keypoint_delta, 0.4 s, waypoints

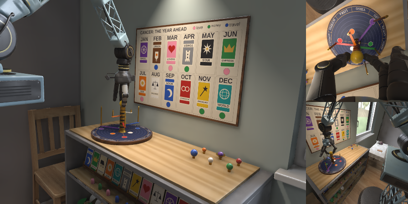R -159 219 1261, 0 100 0, -31 0 95, 34, tips 0 -30 175, 30 107 171, 0 27 178, -30 95 177. Camera 1301, 1 16 99, 100 -5 0

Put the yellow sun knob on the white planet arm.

R499502499465501518539501482t500514496i500501499m500480494r500500500
